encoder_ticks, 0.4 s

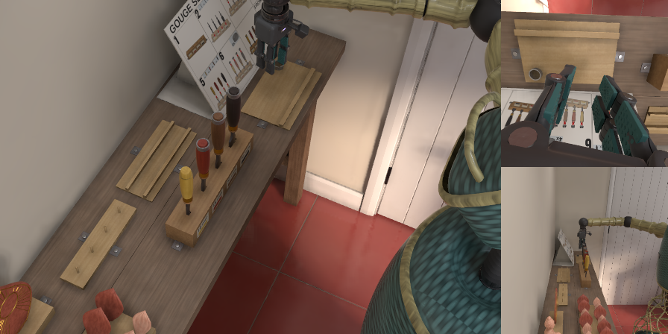R joints 91 50 88 90 91 89 -147, 824 -312 154, -1 0 -100, -12 99 0, 35. Torso joints 627. Base. Camera -61 630 1497, 41 -41 -81, -68 -74 3
3083,2611,3044,3069,3083,3056,376,35,627,0,0,2048

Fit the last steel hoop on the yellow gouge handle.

3046,2606,3032,2958,3064,3011,273,35,623,0,0,2048
